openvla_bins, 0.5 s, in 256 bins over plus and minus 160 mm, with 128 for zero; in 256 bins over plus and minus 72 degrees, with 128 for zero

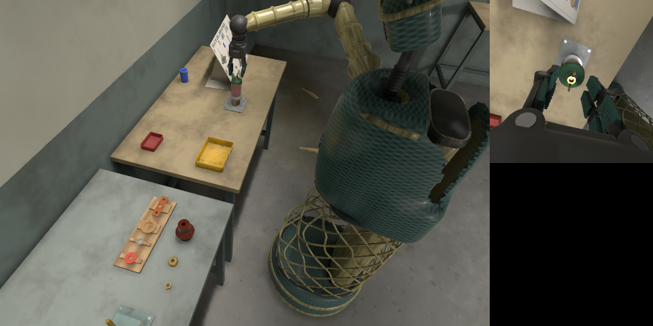R -40 -472 1508, -6 67 74, 97 20 -10, 50. Base. Camera 1014, 5 -67 -74

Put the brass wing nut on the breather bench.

127 133 133 128 128 128 113 128 128 128
